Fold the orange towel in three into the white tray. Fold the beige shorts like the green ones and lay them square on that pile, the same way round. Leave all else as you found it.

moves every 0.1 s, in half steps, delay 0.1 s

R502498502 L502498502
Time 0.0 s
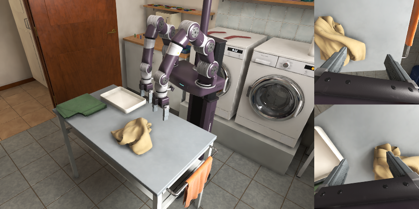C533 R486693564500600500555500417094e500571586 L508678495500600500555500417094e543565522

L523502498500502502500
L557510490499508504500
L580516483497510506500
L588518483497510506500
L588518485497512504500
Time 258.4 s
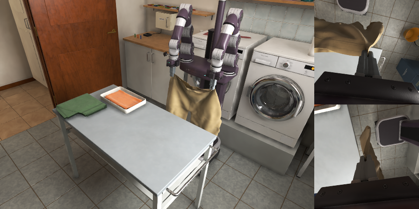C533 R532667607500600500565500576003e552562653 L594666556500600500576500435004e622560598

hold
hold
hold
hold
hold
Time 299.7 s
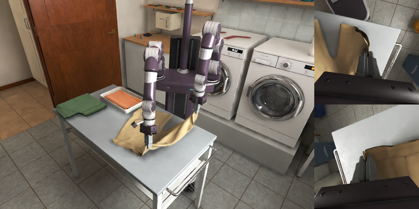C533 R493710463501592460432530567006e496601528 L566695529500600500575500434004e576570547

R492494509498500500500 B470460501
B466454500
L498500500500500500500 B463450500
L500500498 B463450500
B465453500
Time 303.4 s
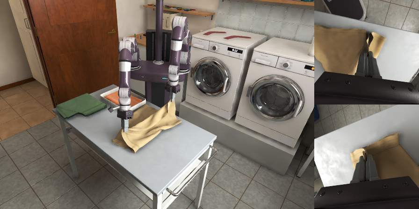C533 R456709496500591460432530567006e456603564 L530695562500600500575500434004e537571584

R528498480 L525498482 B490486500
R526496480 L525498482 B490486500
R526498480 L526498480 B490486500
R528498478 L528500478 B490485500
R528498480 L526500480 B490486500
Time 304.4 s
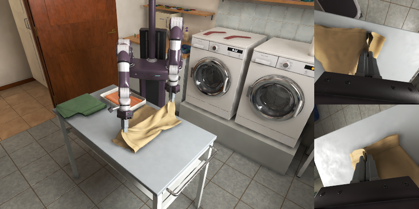C533 R456710496500592460432530567006e450612573 L530695562500600500575500434004e532573591

R521496485 L521498485 B491489500
R519498485 L521498485 B492489500
R517498487 L519498487 B493490500
R517498487 L514498488 B494491500
R516498489 L514498488 B495492500
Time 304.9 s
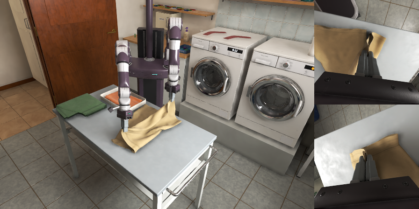C533 R456709496500592460432530567006e448616575 L530695562500600500575500434004e530574593

R514496490 L514498490 B495493500
R509498493 L511498494 B496494500
R507498495 L509498497 B497495500
R505498497 L504498499 B498496500
R502498498 L502498498
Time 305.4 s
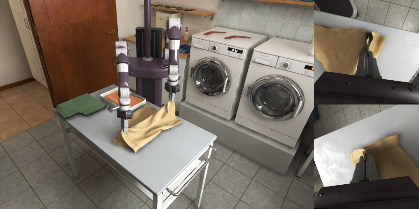C533 R456709496500591460432530567006e447619577 L530695562500600500575500434004e529575595

hold
hold
hold
R500498502 L500498502
hold
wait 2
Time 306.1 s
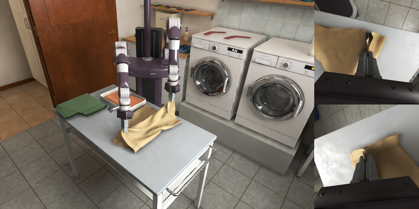C533 R456709496500591460432530567006e446619577 L530695562500600500575500434004e529575595

hold
R500498502 L495466507500506500500
R500498500498498500500 L489438514500510500500
R500496500 L484432520500512500500
R498496500498498498500 L482450521502512500500
R496498497 L478472519502512500500
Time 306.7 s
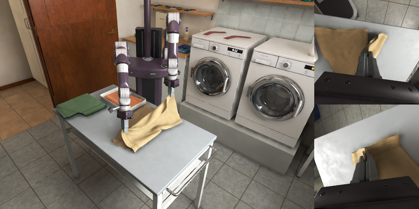C533 R456709496501591459431531566006e446620577 L527683565500600499570499429004e527568605

R496502497500498498500 L476492520502512500500
R494504501498496500500 L471510525502512500500
R491504503498496500500 L464520530500514500500
R489506504498496498500 L460530534500514500500
R489506504498496498500 L460536534500512502500
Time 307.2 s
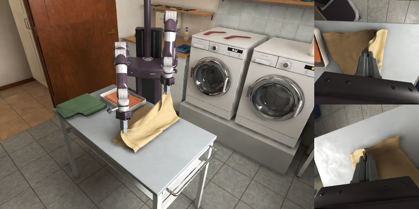C533 R455711495503591459430531564006e445620577 L520685571501600500562500422004e524567606

R487510506 L458540533500512502500
R487508504498498500500 L460540532500512500500
R489508504498496498500 L460538532500512500500
R489508504498496498500 L462536530500512502500
R489510504498496500500 L464536530500514502500
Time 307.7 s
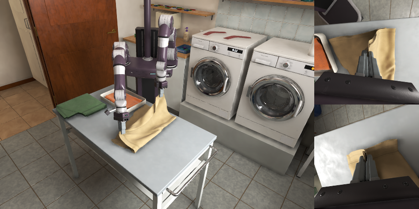C533 R452713496506591458428533561006e443621577 L510696579501600500554500416004e516572602

R491510505498496500500 L465536528500514502500
R491508505498496498500 L465536526500514500500
R489510504498496498500 L465536526500514500500
R489510504 L465538526500514502500
R489512504498496500500 L467540527500514502500
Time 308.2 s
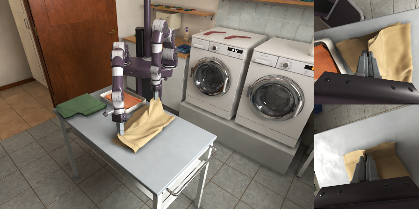C533 R449717497508590458427534558006e440623576 L500707586500600500541500409004e505581597

R489514504498496498500 L467540525500514502500
R489514504498496498500 L467540525500514500500
R489516504498496498500 L468540523500514500500
R489516504498496500500 L470540523500514500500
R489520506496496499500 L472542522498514502500
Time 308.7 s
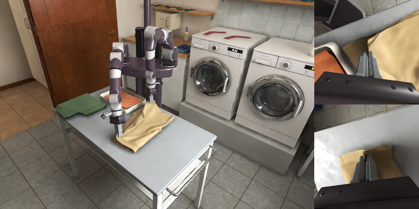C533 R447721497511590457425536556006e438625576 L492717592501600501531500405004e495589595

R489518504496496497500 L474540522498512502500
R493512505 L483526515500508502500
hold
hold
R500496500
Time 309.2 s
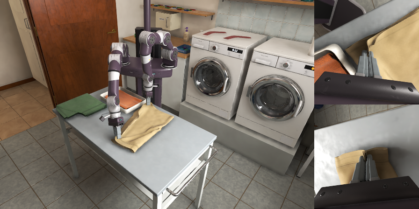C533 R445725498513589456424538553006e436628576 L487724595500600500524500403004e487596595

hold
hold
hold
L500498502
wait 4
R500490502 L499488504
R500480502 L499478506
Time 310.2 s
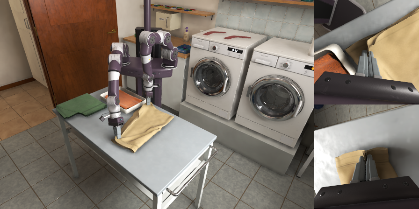C533 R445725498513589456424538553006e436628576 L487724595500600500524500403004e488596595

R500476502 L496474510
R500480502 L494476511
R498484502 L492480513
R496484501 L491484515
R493486503 L491488519
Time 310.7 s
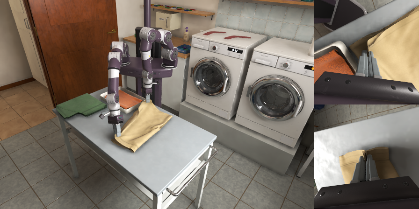C533 R445720498513589456424538554006e436624577 L486718597500600500524500403004e488591599

R495486503 L488490520
R498490502 L493494515
L499496508
hold
hold
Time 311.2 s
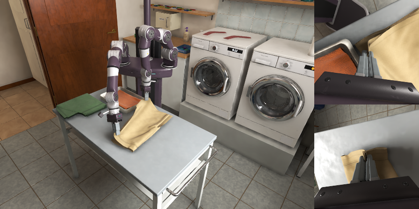C533 R444718498513589456424537553006e435622577 L484716600499600500524500403004e486589603

hold
hold
hold
R490500510 L496502510
R478502519 L492504513
R476506520 L491508515
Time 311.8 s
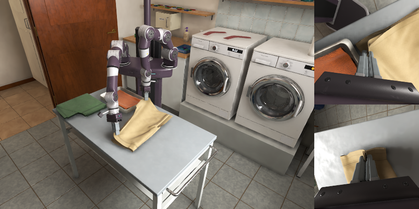C533 R443718500513589457424537554006e435622577 L483716601500600500524500403004e486589603

R478508519 L493510515
R483512515 L494514511
R488516512 L496518510
R493522507 L499522508
R495524503 L501526506
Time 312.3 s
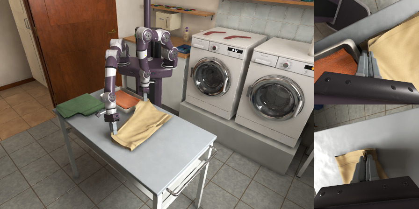C533 R438722503513589456424538553006e432622579 L481720603500600500524500403004e482592604

R502522498 L502526500
R511522494 L502524498
R516516489 L505520497
R520516487 L507520495
R521510485 L507520493
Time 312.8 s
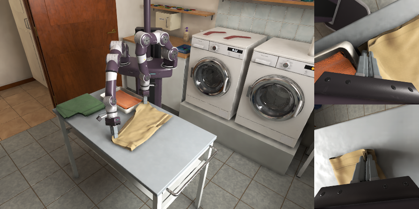C533 R440728502513589457424537554006e433628578 L481727603500600500524500403004e479599601

R521510485 L505516493
R514506490 L505510497
hold
hold
hold
hold
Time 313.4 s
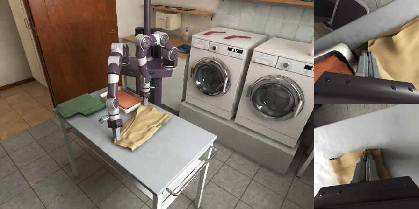C533 R443730499513589457424537554006e435632576 L482730601500600500524500403004e479602599

hold
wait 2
R497500508500500500524 L506500491500500498519
R494500513 L509500483
R494500511 L507500485500500500500
hold
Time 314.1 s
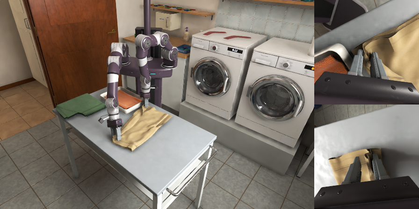C533 R442730500513589456424538554030e434632577 L483730599500600500524500403023e481603597

hold
hold
hold
hold
R480498521 L500476502
R461494538500500500503 L502452502500498500503
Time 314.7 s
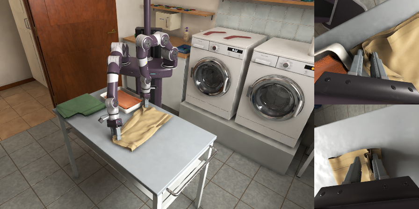C533 R442730501513589456424538553030e433631577 L483730599500600500524500403023e482601597

R463482538500500500503 L502442498500490500500
R479470529 L507446493500482500500
R492454521e496474532 L513448484500476500500
R501442518502500502503 L516448478500472500505
R505434517 L516450476500472500500
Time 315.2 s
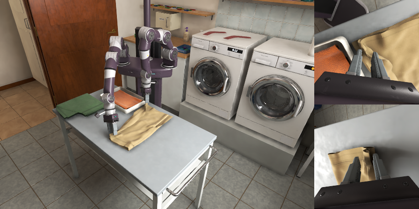C533 R435724508514589456424538553033e430626585 L484717597500600500535500406026e488590600

R509436518506502501500 L516452478500472498503
R511438518510506500500 L516452480500472498500
R513442519516510501503 L514454480500472500503
R515442519518510503500 L512454480500474500500
R515442521518512503500 L514452480500474500503
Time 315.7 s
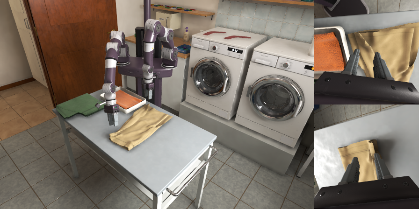C533 R437709512511592461426534559039e432612588 L488704591500600500557500418037e497579603

R517442521518512503500 L514452480500472498500
R519442522520512503504 L514454480500472498503
R523442522520512503500 L512456480500474500500
R525442521518512503500 L510456479500474500500
R529442521518510503500 L510458479500472498500
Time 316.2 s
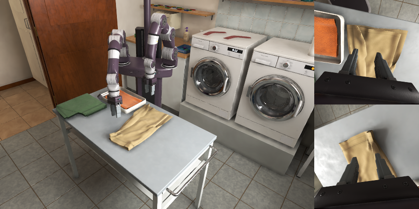C533 R442695518505597475433522571043e436601590 L491692585500600500575500434043e506570608

R529446519518510503500 L509460481500474498500
R520464514512508502500 L506474489500484500500
R509484506506502501503 L503490496500494500503
R502496502502500500500
hold
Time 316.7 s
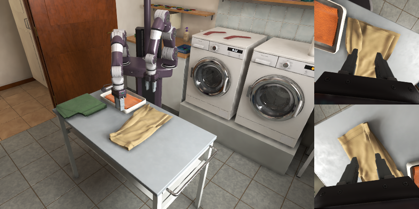C533 R447684521502599486437512577046e440597591 L493684581500600500586500449046e510567612

hold
hold
R498522502502492500500 L493522505498502500505
R496546501506484503503 L486546508498502500511
R496558501508482503500 L483558507500502500500
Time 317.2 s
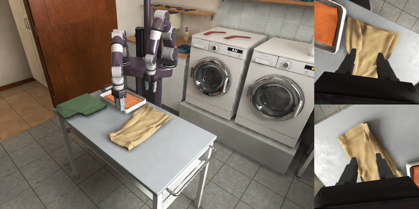C533 R447686521502599487436512576046e440598590 L492686581500600500586500448051e509568610

R496558501508480503500 L481560505500502500506
R495558503506480501500 L483558507
R495558505506480501504 L482558509500502502506
R495556505506482503500 L482556509
R497556504506482503500 L483556507498502502506
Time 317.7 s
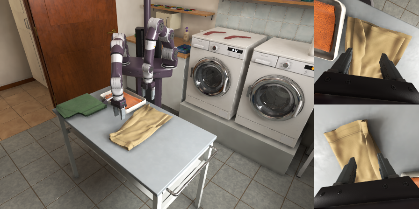C533 R446702521502600494423505564053e440610584 L488702582501600501585500447069e500578601

R498558502506482503500 L483556507
R495554503506482503500 L484552507500502500500
R497534504 L491534507500502500500
R500510502500496500503
hold
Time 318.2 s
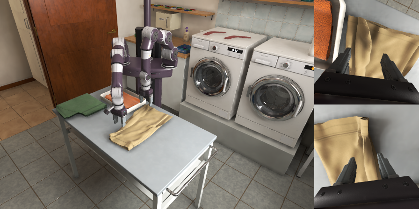C533 R445716521500600500415500552053e440621580 L483716584501600501584500446075e492590595

R501496504500500500500
hold
hold
hold
hold
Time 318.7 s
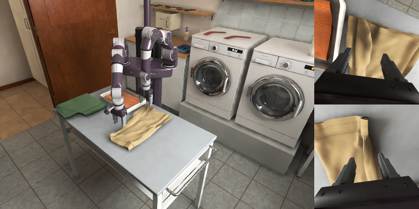C533 R445716521500600500414500552056e440621580 L483716584500600500584500445075e492590595

hold
R502516502 L499518504
R502534502 L499538506
R501544504 L501548506
R501542504 L501544506
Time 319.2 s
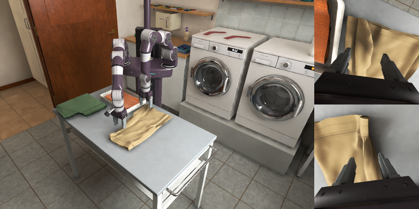C533 R445720522500600500414500552056e440624579 L483721585500600500584500445075e490593594

R501542504 L501544508e483544481
R501538504 L501542508e483542483
R501524504 L501526506e490528488
L501510504e499510496
R500498502 Le500500500
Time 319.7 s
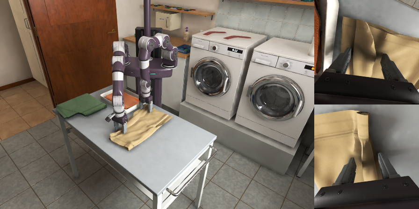C533 R445730522500600500414500552056e440632579 L483731586500600500584500445075e486603590

hold
hold
L500498500
hold
R502498502500500500491 L500498502500500500489
R499498504 L495498505
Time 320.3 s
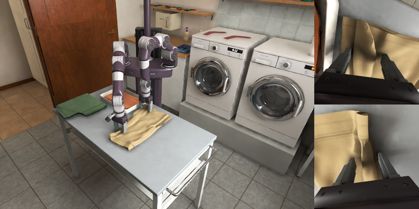C533 R445730522500600500414500552056e440632579 L483731586500600500584500445075e486603590

R497498506500500500491 L493498507500500500490
R495498505 L490498508
R495498503500500500492 L491498507500500500490
R495498503 L491500507
R497498506500500500492 L493500507500500502490
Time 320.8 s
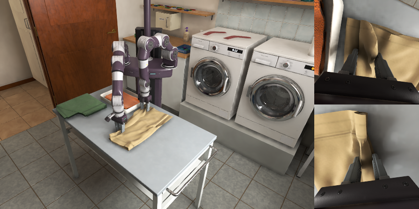C533 R444730523500600500414500552031e440632579 L481730587500600500584500445043e485603591

R497496506 L493498507
R497496506500500500493 L493498507500500500490
R495498505 L493498507500500500490
R495500505500500500493 L493500507500500500490
R495498505 L493498507500500500490
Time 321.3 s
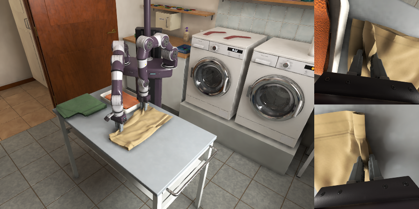C533 R443730523500600500414500552016e439631579 L479731588500600500584500445024e483603593

R497498506500500500495 L493498507500500500493
L495498505500500500493
R500498502 L497500504
hold
hold
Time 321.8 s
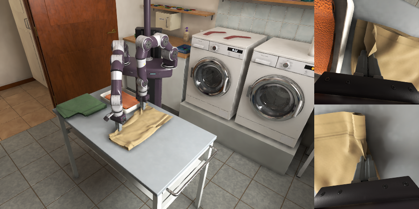C533 R442730524500600500414500552003e439630579 L477730589500600500584500445007e482603594

hold
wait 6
R502494500498500500500 L504496501
R509482495494504499500 L513478494498502500500
R518468489488506500500 L525460486
R523462486486506500500 L532450481500504500500
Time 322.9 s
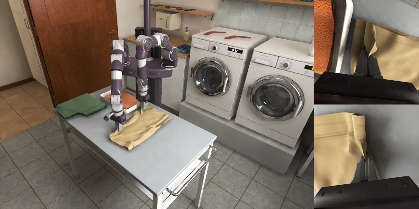C533 R443729523501600499415501552003e439629579 L478729589500600500584500445007e483602594

R525460482486506498500 L534450478500504500500
R525462482487506496500 L534450478500504500500
R525462482487506496500 L533452475
R525462482486504498500 L533452475
R528462480486502498500 L535452476
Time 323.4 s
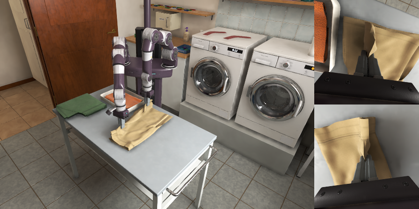C533 R449719519502599486418510556003e442620582 L487716583500600500582500443007e494590593

R527464482489500496500 L537454476
R528462480489500496500 L535456474
R528464478487500496500 L535456474
R528464478487500496500 L537456474
R528464480487500496500 L537454474
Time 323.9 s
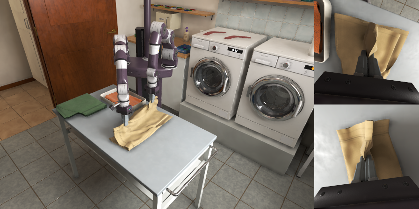C533 R456710513505597475419518556003e445615584 L496704575499600500582501443007e505581595

R528464478489498496500 L537456474
R530462479489498496500 L535454474
R530462477489500496500 L535454472
R530464477487500496500 L537454472
R532466477487500494500 L539456472
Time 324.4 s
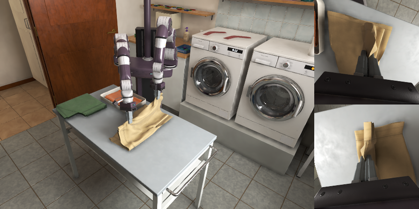C533 R464701507508593465419526553003e447611585 L505693568499600500582500443007e515573599

R535468476487500494500 L539460472
R533472475489500496500 L540464470
R535478474489500496500 L540470468
R537482472487500494500 L542476469
R539486472485498493500 L546480467
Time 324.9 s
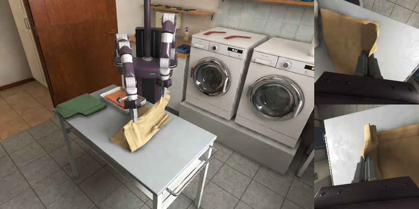C533 R473693499512588455421536549003e452612585 L517682558499600500582500443007e523570601

R540486470485498493500 L549482466
R544490471485500493500 L549486466
R542492471485500493500 L546488467
R526492480 L530494481
hold
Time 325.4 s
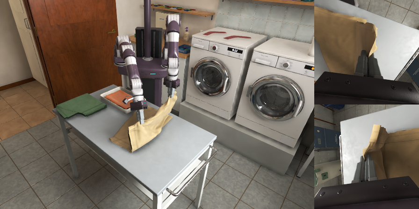C533 R483691491516582445422545544003e455616584 L528679550499600500582501443007e528571598

R499496504498500498500
hold
hold
L500498500
L500498500
